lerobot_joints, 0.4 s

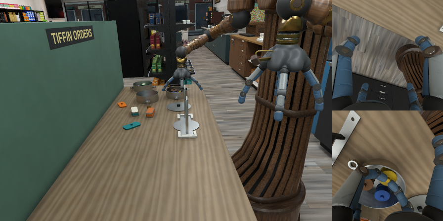R joints 94 77 -115 132 63 -81 -29, 407 -422 39, 0 0 -100, 29 96 0, 8, tips 0 -15 163, 140 0 161, 1 13 163, -140 0 160. L joints 105 79 -78 133 90 -106 169, 377 538 278, 0 0 -100, 79 -61 0, 195, tips 0 110 179, 110 0 179, 0 -110 179, -110 0 179. Torso joints 347. Base. Camera 863 1109 537, -19 -91 -38, -97 23 -5
{"right_j1.pos": 94.1, "right_j2.pos": 76.6, "right_j3.pos": -115.5, "right_j4.pos": 132.4, "right_j5.pos": 62.7, "right_j6.pos": -81.2, "right_j7.pos": -29.4, "right_grip.pos": 4, "right_thumb_x.pos": 0.0, "right_thumb_y.pos": -14.5, "right_thumb_z.pos": 162.5, "right_index_x.pos": 140.3, "right_index_y.pos": 0.3, "right_index_z.pos": 160.8, "right_middle_x.pos": 0.9, "right_middle_y.pos": 13.3, "right_middle_z.pos": 162.6, "right_ring_x.pos": -140.2, "right_ring_y.pos": 0.0, "right_ring_z.pos": 160.4, "left_j1.pos": 105.4, "left_j2.pos": 78.8, "left_j3.pos": -78.1, "left_j4.pos": 132.9, "left_j5.pos": 89.8, "left_j6.pos": -106.3, "left_j7.pos": 168.9, "left_grip.pos": 100, "left_thumb_x.pos": 0.0, "left_thumb_y.pos": 109.7, "left_thumb_z.pos": 178.8, "left_index_x.pos": 109.8, "left_index_y.pos": 0.0, "left_index_z.pos": 178.8, "left_middle_x.pos": 0.0, "left_middle_y.pos": -109.8, "left_middle_z.pos": 178.8, "left_ring_x.pos": -109.8, "left_ring_y.pos": 0.0, "left_ring_z.pos": 178.8, "t1.pos": 346.8, "forward.pos": 0.0, "left.pos": 0.0, "turn_left.pos": 0.0}

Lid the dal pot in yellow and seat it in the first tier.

{"right_j1.pos": 94.1, "right_j2.pos": 76.6, "right_j3.pos": -115.5, "right_j4.pos": 132.2, "right_j5.pos": 62.7, "right_j6.pos": -81.2, "right_j7.pos": -29.5, "right_grip.pos": 9, "right_thumb_x.pos": 0.0, "right_thumb_y.pos": -18.9, "right_thumb_z.pos": 162.2, "right_index_x.pos": 140.6, "right_index_y.pos": 0.3, "right_index_z.pos": 160.5, "right_middle_x.pos": 0.5, "right_middle_y.pos": 18.4, "right_middle_z.pos": 162.0, "right_ring_x.pos": -139.9, "right_ring_y.pos": 0.0, "right_ring_z.pos": 160.7, "left_j1.pos": 105.4, "left_j2.pos": 78.8, "left_j3.pos": -78.1, "left_j4.pos": 132.9, "left_j5.pos": 89.8, "left_j6.pos": -106.3, "left_j7.pos": 168.9, "left_grip.pos": 100, "left_thumb_x.pos": 0.0, "left_thumb_y.pos": 109.7, "left_thumb_z.pos": 178.8, "left_index_x.pos": 109.8, "left_index_y.pos": 0.0, "left_index_z.pos": 178.8, "left_middle_x.pos": 0.0, "left_middle_y.pos": -109.8, "left_middle_z.pos": 178.8, "left_ring_x.pos": -109.8, "left_ring_y.pos": 0.0, "left_ring_z.pos": 178.8, "t1.pos": 346.6, "forward.pos": 0.0, "left.pos": 0.0, "turn_left.pos": 0.0}
